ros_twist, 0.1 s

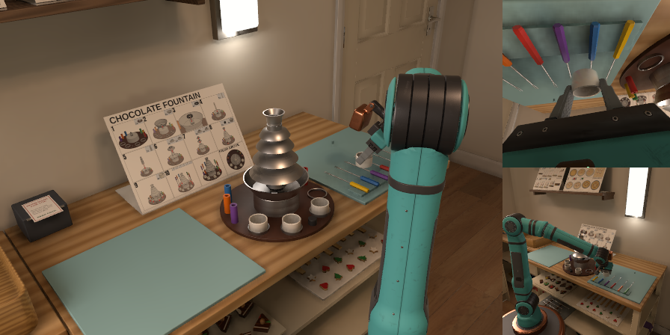R 366 -496 88, 57 -1 -82, 0 100 -1, 48. Camera -136 676 729, 56 -69 -47, -79 -61 -5

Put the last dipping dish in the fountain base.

twist: {linear: {x: 0.086, y: 0.208, z: -0.006}, angular: {x: 0.00, y: 0.00, z: 0.00}}
gripper: {position: 0.039}
